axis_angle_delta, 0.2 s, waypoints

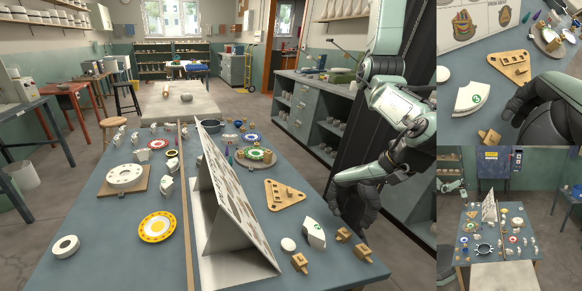R 385 419 93, -6 24 -97, 25 -94 -25, 44, tips 20 24 149, 31 88 150, 8 88 150, -13 48 80. Base. Camera 794 705 501, -17 -86 -48, -98 20 -1

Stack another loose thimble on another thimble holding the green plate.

position: -0.1 -0.1 -1.7; gripper: 3.9; thumb: 0.0 0.3 0.0; index: 0.0 -0.2 0.0; middle: 0.0 -0.1 0.0; ring: 0.0 0.0 0.0
base: 0.0 0.0 0.0
